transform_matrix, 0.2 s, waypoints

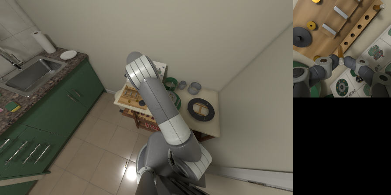R 600 405 989, 6 4 -100, 85 52 7, 6, tips 0 -17 176, 30 95 176, 0 12 177, -30 95 177. Base. Camera 8 173 1709, 53 12 -84, 23 -97 0
matrix: -0.520 0.852 0.059 0.600 0.854 0.518 0.042 0.405 0.005 0.073 -0.997 0.989; gripper: 0.006; thumb: 0.000 -0.017 0.176; index: 0.030 0.095 0.176; middle: 0.000 0.012 0.177; ring: -0.030 0.095 0.177
base: 0.000 0.000 0.000

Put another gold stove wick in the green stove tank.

matrix: -0.439 0.897 0.057 0.581 0.899 0.438 0.027 0.348 -0.001 0.063 -0.998 1.013; gripper: 0.000; thumb: 0.000 -0.009 0.172; middle: 0.000 -0.001 0.171; ring: -0.030 0.094 0.177
